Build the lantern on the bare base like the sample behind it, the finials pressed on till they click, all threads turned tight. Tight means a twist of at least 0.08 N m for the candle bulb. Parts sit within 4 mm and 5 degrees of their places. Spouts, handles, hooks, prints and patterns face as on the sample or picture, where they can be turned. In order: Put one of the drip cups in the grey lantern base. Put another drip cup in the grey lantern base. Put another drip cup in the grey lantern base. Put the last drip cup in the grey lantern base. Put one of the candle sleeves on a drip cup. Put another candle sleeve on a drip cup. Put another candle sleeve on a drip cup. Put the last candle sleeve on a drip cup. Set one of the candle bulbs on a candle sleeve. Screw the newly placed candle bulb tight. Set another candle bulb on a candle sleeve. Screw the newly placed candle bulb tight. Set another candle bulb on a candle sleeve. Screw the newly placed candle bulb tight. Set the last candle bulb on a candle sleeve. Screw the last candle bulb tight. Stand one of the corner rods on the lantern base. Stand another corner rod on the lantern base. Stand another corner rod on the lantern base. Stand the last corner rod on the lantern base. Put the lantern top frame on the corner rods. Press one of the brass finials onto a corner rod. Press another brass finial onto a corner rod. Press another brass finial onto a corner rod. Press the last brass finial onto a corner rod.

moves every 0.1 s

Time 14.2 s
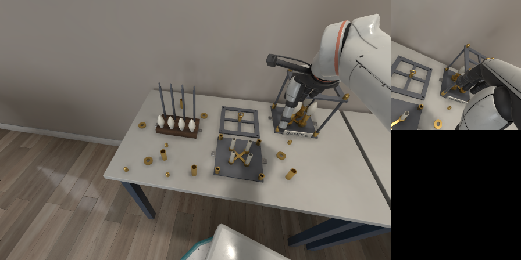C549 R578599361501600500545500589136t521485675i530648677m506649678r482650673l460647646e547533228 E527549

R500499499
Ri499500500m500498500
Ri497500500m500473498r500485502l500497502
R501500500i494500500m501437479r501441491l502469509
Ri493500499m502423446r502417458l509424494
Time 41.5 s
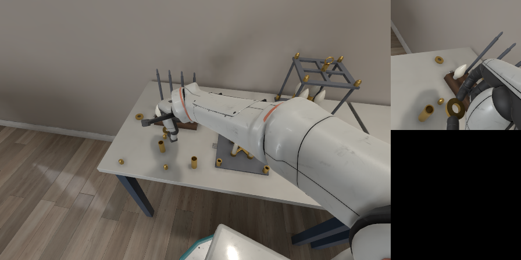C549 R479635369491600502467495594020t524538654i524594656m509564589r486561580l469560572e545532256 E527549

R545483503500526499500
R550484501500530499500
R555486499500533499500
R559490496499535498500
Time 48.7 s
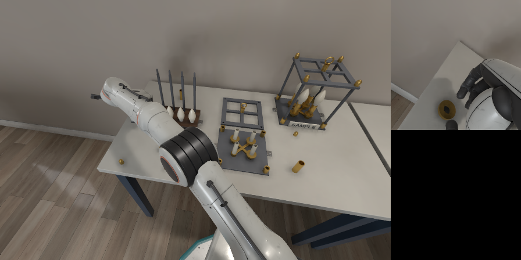C549 R432660418497600504517497599029t523531656i523602658m509562605r486557594l469555585e500580304 E527549

R498507504501501501500
R496515508
R498520505
R500517501
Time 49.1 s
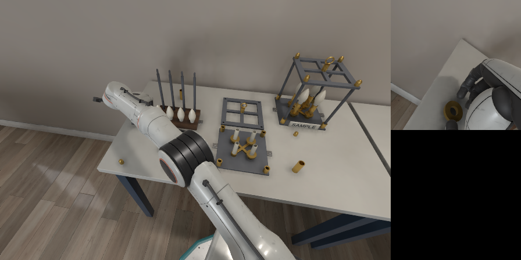C549 R430667420496600504518496598029t523531656i523602658m509562605r486557594l469555585e499585306 E527549

R501510499501500501500
hold
hold
hold
Rt501505499i500496498
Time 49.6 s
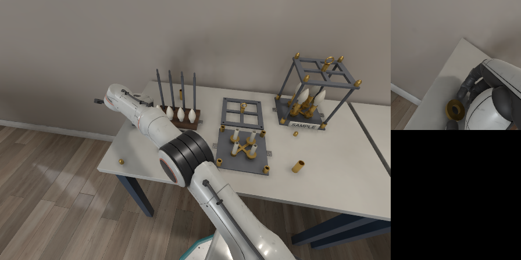C549 R430668421495600505518496598029t522531655i523602658m509562605r486557594l469555585e499585307 E527549

R501504499
hold
Rt501504500i500495500
Rt501504500
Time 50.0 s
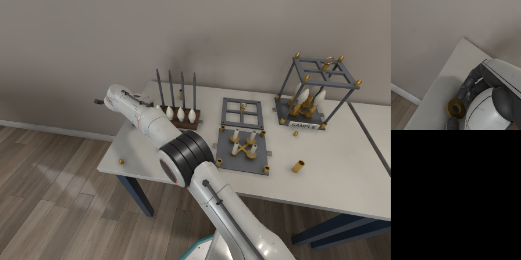C549 R430669420495600505518496598021t523536654i524596656m509562605r486557594l469555585e499585307 E527549

Rt501504501i500495500
Rt500501500i500499499
Rt501503499i501496498m500500497r500500497l501501497
Rt501506498i501494497m500499495r500500496l501501496
Rr500500496
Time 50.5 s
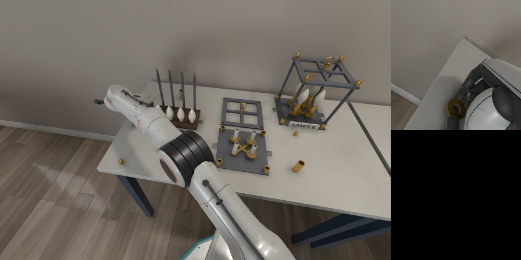C549 R430669420495600505518496598019t524537653i524594656m509561601r486557590l470556581e499585307 E527549

Rt501507499i501493498m500500495r500500496l501501496
Rm500500495r500500496
R501500500r500500496l501501497
R501494500t501507499m500500496r499501496l500501497
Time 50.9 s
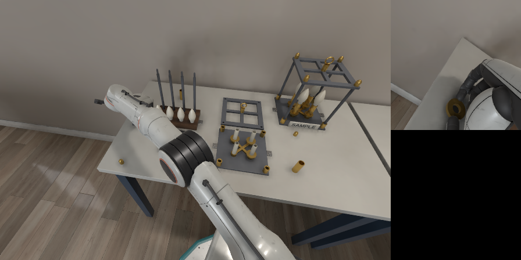C549 R430668421496600505518496598019t524537654i524594656m509561596r486558586l470557577e499585307 E527549

R502486499500501500500m500500496r499501496l500501497
R503472494500505500500
R505462488500510500500m500501497r500501497l500501497
R511458476500515500500
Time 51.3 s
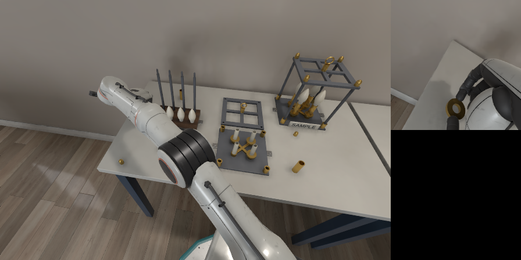C549 R432657417495600505528496596019t524537654i524594656m509562591r486559582l469559574e499581304 E527549

R519460464500519500500
R527465457500523500500m500502498r500502498l500501499
R534472456500526499500
R542481460499528499500
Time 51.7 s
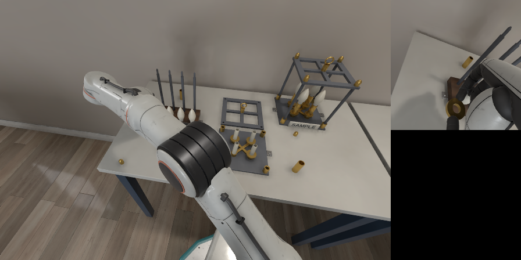C549 R444643400496600509560496580020t524537654i524594656m509564589r486560580l469560572e503565294 E527549

R549486465499530499500
R553491470498532499500
R556494472498533499500
R557497475499533499500
